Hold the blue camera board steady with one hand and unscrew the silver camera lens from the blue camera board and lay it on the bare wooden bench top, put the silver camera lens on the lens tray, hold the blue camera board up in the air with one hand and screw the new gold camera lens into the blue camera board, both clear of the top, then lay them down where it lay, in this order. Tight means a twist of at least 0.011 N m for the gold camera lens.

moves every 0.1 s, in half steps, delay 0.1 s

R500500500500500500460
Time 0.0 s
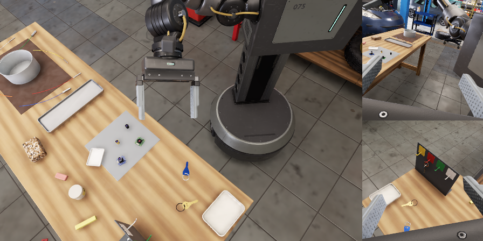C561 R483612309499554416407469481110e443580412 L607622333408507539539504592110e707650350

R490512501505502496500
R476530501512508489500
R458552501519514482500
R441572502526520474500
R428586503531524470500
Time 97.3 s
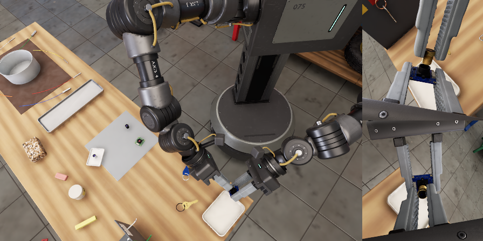C561 R521671285565564459516436425013e465583360 L523676280424550458494559581031e632643338

hold
R503502499
R503502499
R504502498
R504502498
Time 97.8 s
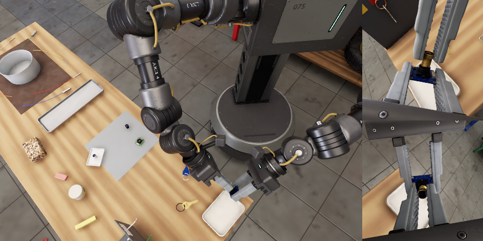C561 R522671284565564459516436425013e465583359 L523676280424550458494559581031e632643338

hold
hold
hold
R500500500532532480500
R500500500564562458500
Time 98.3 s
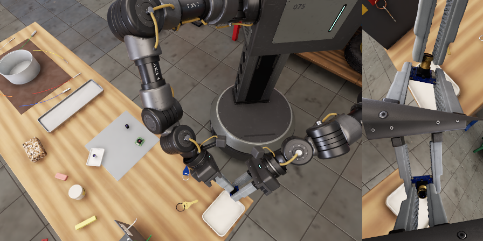C561 R522672284565564459514437424013e466583359 L523676280424550458494559581031e632643338

R500498500579578446500
R500498500579580446500
R500500500579578449500
R500500500580580447500
R500500500580580447500
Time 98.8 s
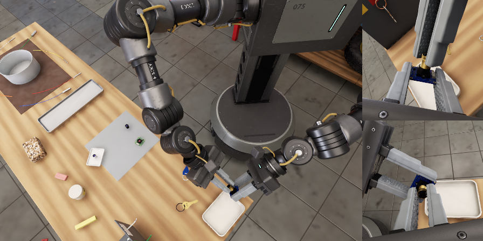C561 R522672284565564460441510420013e460588361 L523676280424550458494559581031e632643338

R500500500579580446500
R500500500579578446500
R500498500580580447500
R500498500580580447500
R499500502580578447500
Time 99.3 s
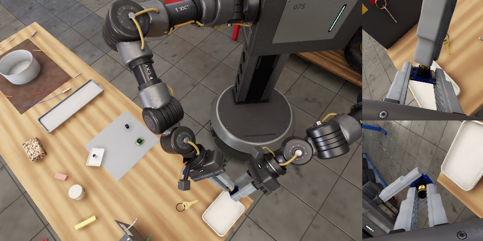C561 R522672284565564459432573505013e456594364 L523676280424550458494559581031e632643338

R499500502580580447500e496508502
R500500500580580447500
R500500500580580447500e500498500
R500500500580580447500
R499500502580578447500e504494498
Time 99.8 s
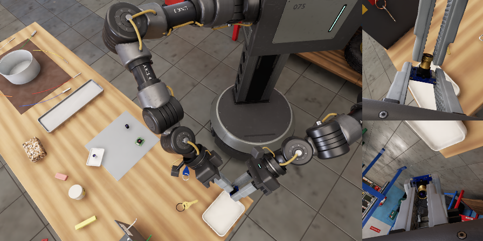C561 R522672284565564459500554584013e454596365 L523676280424550458494559581031e632643338

R499500502580578447500
R500498500580580447500e501500498
R502498501580580447500
R502500501580580447500e504494498
R501500503581580446500
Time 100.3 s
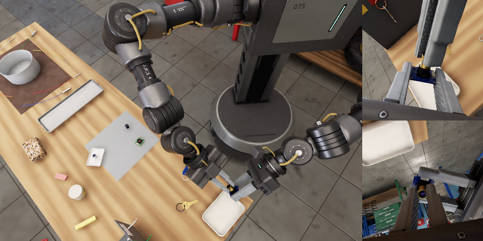C561 R522672284565564459568474568013e454597365 L523676280424550458494559581031e632643338

R500498500580578447500
R500498500575574451500
R496496502547546469500
R495496504519518486500
hold
